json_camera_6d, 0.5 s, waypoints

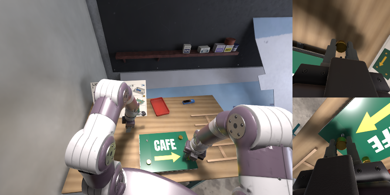R 242 331 646, 0 72 70, -90 -30 31, 26. L -123 208 775, -21 74 64, -22 -67 71, 26. Base. Camera 796, 0 -72 -70
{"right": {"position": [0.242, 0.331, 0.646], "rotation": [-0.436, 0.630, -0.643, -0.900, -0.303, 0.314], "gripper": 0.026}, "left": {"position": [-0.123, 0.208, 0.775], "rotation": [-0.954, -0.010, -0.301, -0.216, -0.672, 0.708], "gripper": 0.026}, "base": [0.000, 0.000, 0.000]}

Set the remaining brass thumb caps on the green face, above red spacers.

{"right": {"position": [0.237, 0.335, 0.640], "rotation": [-0.427, 0.627, -0.651, -0.904, -0.294, 0.310], "gripper": 0.016}, "left": {"position": [-0.010, 0.242, 0.735], "rotation": [-0.798, 0.185, -0.574, -0.560, -0.581, 0.591], "gripper": 0.016}, "base": [0.000, 0.000, 0.000]}
